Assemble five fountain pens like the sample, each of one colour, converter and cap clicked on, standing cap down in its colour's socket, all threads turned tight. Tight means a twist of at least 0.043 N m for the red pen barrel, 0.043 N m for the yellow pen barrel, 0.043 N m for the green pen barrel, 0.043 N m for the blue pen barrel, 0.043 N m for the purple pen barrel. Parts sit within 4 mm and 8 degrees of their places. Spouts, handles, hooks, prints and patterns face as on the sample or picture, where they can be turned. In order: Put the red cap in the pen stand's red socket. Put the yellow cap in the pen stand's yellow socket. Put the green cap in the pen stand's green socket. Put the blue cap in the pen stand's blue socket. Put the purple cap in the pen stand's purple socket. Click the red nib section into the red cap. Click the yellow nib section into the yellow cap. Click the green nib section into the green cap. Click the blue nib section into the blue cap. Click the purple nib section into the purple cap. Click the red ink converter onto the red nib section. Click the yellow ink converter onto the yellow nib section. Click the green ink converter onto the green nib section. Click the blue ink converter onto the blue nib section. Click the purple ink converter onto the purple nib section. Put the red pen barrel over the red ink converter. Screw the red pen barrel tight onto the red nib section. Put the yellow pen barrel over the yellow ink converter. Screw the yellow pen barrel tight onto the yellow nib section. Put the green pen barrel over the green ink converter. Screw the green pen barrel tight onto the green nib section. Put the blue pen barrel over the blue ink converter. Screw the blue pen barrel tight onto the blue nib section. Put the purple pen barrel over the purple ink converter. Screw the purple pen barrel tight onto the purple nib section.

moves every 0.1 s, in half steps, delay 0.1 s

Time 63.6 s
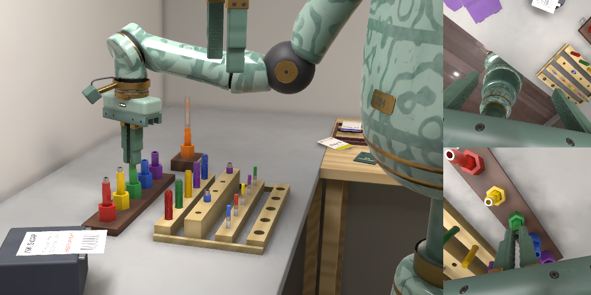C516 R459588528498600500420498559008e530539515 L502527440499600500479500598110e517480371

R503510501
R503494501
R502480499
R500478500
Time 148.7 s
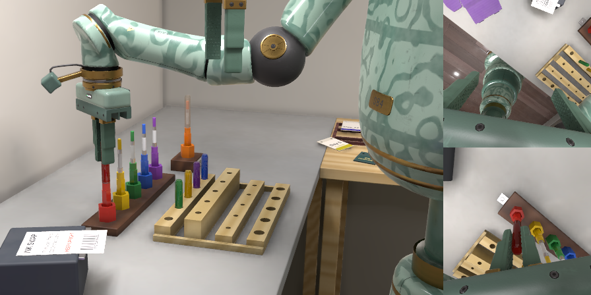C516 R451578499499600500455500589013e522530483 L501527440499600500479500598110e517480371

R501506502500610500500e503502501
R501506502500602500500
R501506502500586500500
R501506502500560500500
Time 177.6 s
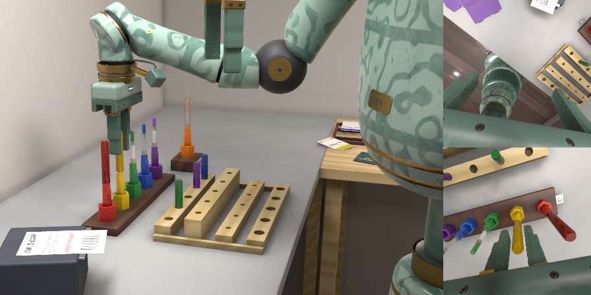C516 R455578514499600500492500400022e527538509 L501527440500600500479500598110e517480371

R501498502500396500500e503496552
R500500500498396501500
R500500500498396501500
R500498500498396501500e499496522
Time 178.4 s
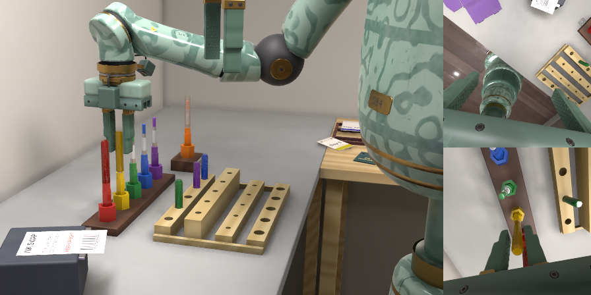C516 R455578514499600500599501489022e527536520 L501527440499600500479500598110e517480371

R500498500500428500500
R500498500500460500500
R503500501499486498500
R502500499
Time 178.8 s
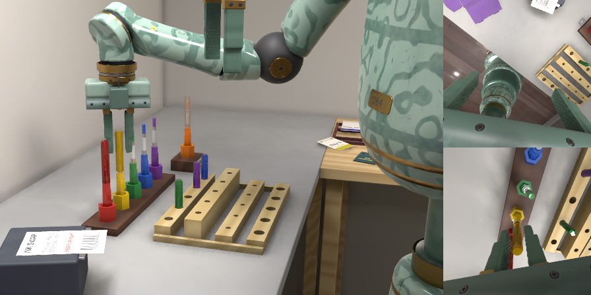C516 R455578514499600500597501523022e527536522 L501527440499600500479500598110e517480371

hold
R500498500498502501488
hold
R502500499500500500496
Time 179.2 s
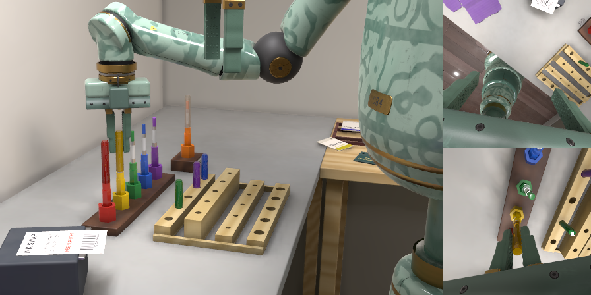C516 R455578514500600499597501523013e527536522 L501527440500600500479500598110e517480371

R502500499
R502498499500502500496
R500498500500516500504
R500500500500534500500
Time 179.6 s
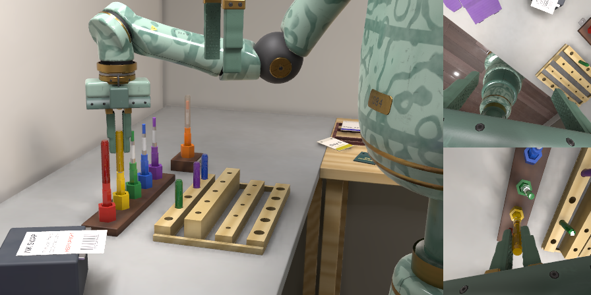C516 R455578514500600499598501521013e527536522 L501527440500600500479500598110e517480371

R502500499500564500500
R502500499500590500500
R502502499502602499500
R502502499502604499500
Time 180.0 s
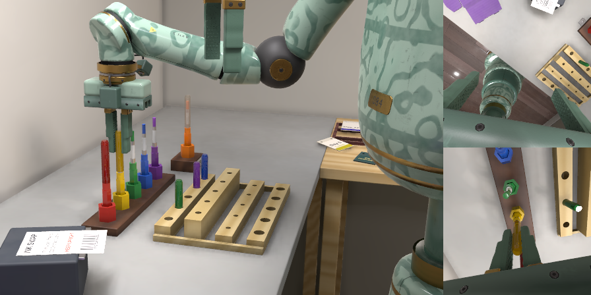C516 R455578514499600499595500469013e527537517 L501527440499600500479500598110e517480371

R502502499500604500500
R500504500500604500500
R500504500500604500500
R502504499502606499500
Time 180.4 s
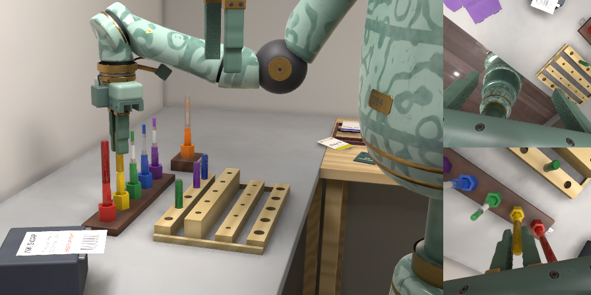C516 R455578514499600499546500411013e527537507 L501527440499600500479500598110e517480371

R500506500502606499500
R500506500500604500500e493494465
R500506500500604500500
R500506500500604500500
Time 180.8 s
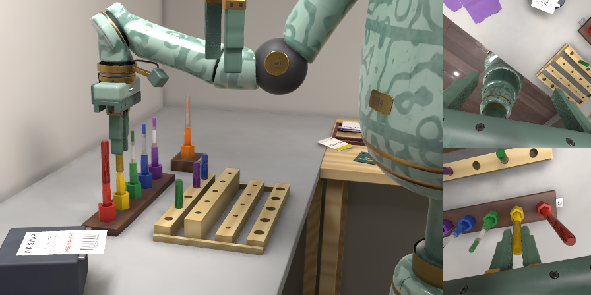C516 R455578514499600499461499408013e525536495 L502527440499600500479500598110e517480371

R500506500499604498500
R500506500499604498500
R500506500500604500500
R500506500500604500500
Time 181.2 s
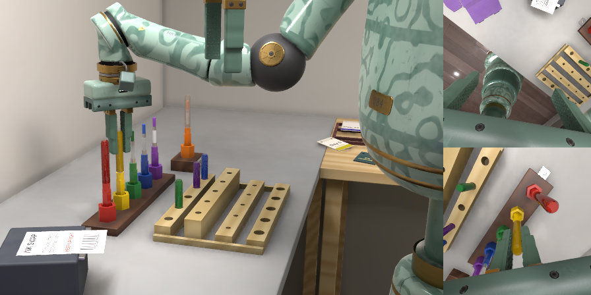C516 R455578514499600500408499461013e523533488 L501527440499600500479500598110e517480371

R500506500499606498500e494490485
R500506500499606498500
R500506500499604498500
R500506500500604500500
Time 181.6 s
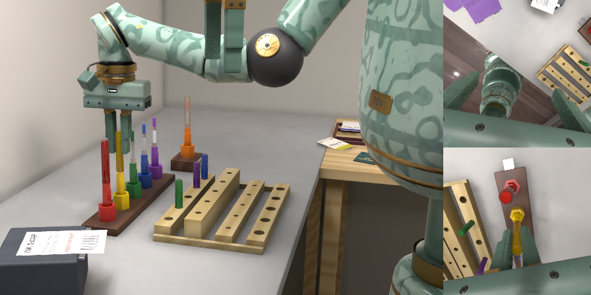C516 R455578514499600500407499538013e522530484 L501527440499600500479500598110e517480371

R501506502500604500500
R501506502499604498500
R499506503499604498500
R501506502500606500500e499500498
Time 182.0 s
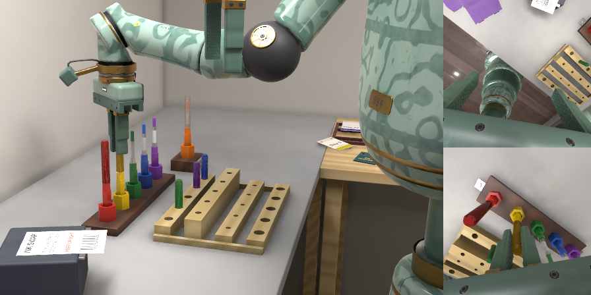C516 R455578514500600500460500592013e520527481 L501527440499600500479500598110e517480371

R501506502500606500500e506510510
R501506502500602500500
R501506502499588498500
R501506502500572500500
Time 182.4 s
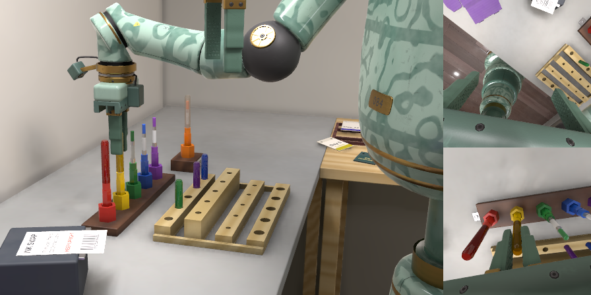C516 R455578514499600499532501595013e520527481 L501527440499600500479500598110e517480371

R501506502500542500500
hold
hold
R500506500500498500510
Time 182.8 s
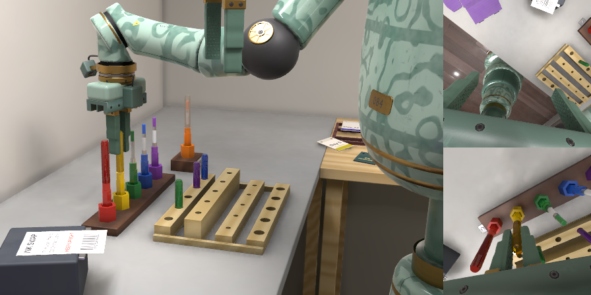C516 R455578514499600499549501587013e520527480 L501527440499600500479500598110e517480371

R500506500500498500509
R501504502
R501498502500500500500
R501496502500498500500
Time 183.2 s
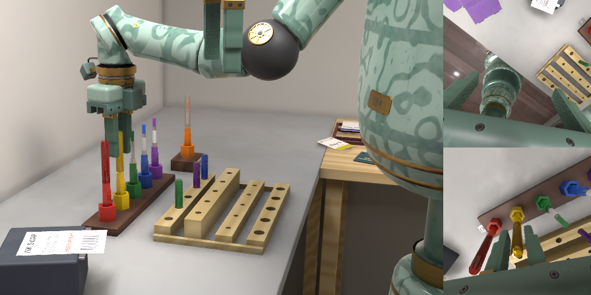C516 R455579514499600499549501587022e520527481 L501527440500600500479500598110e517480371

R500494500500484500500e506512515
R500492500500466500500e511518523
R500494500500436500500e510516522
R500496500500410500500
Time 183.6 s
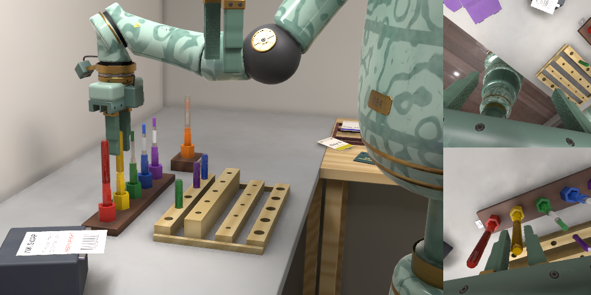C516 R455578514500600500524500597022e521530484 L501527440499600500479500598110e517480371

R502500499498398501500
R502500499498394501500
R500500500500394500500e509514523
R500498500501396502500
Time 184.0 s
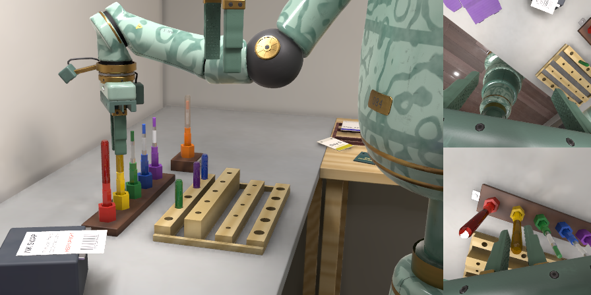C516 R455578514500600499459500591022e522531486 L501527440500600500479500598110e517480371

R503500501498396501500
R502500499498394501500
R502500499500394500500
R502498499500396500500
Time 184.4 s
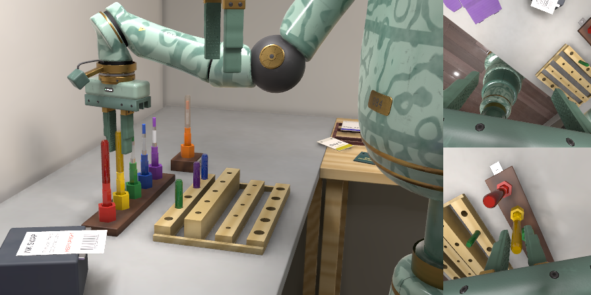C516 R455578514499600499407500536022e524534491 L501527440499600500479500598110e517480371

R501498502500396500500
R500500500498396501500
R500500500498394501500e509510539
R503498501498394501500
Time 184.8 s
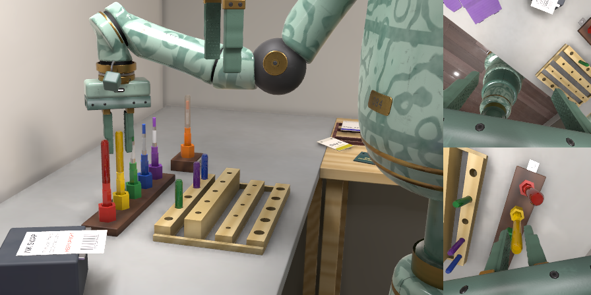C516 R455578514500600500413499451022e525536499 L501527440499600500479500598110e517480371

R503500501500396500500
R500500500498396501500e507504544
R502500499498396501500
R501498502498396501500
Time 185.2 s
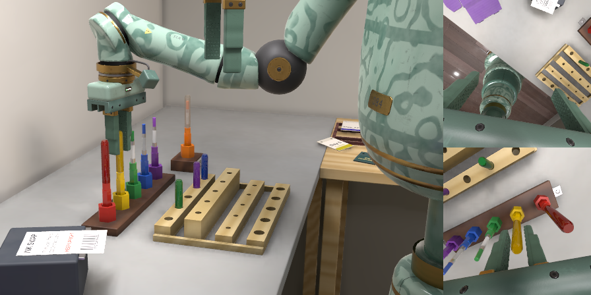C516 R455578514500600500472500404022e527538509 L501527440500600500479500598110e517480371

R501498502498396501500
R501500502500396500500
R501500502500396500500e502494550
R501498502498396501500e502494538
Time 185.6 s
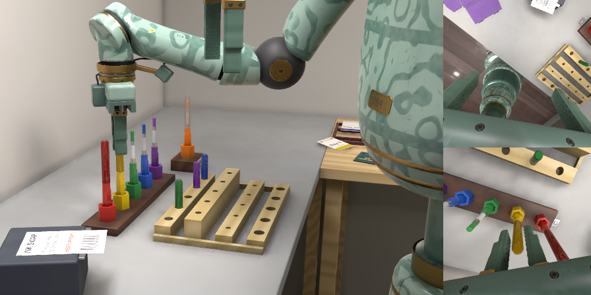C516 R456578514500600500548500412022e527537518 L501527440500600500479500598110e517480371

R500498500498396501500e500496516
R499498498498394501500e500498500
R500498500500394500500e501500497
R500500500500398500500e501500502
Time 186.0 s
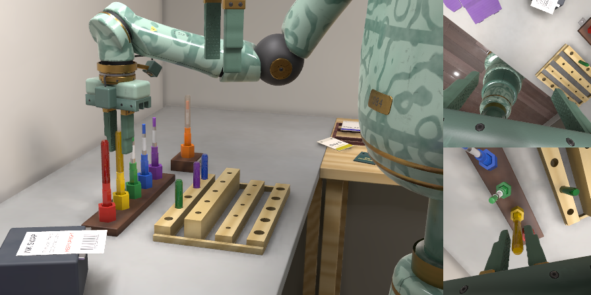C516 R455578514499600500596500471022e527536520 L501527440499600500479500598110e517480371

R500500500500412500500
R500498500500428500500
R501498502500458500500
hold
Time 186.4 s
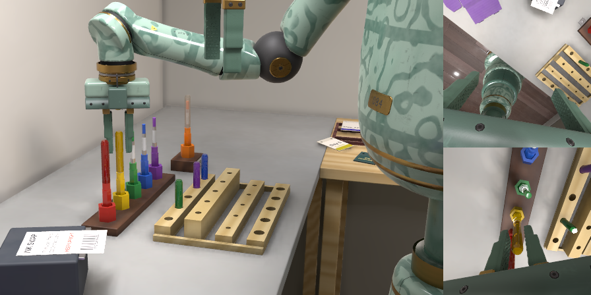C516 R455578514499600500598501521022e527535523 L501527440500600500479500598110e517480371

hold
hold
R502500499498500501487
hold
R500498500500500500500
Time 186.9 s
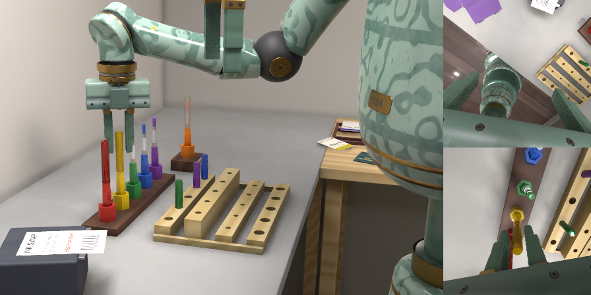C516 R455578514499600499597501524022e527535524 L501527440499600500479500598110e517480371

R500498500
hold
hold
hold
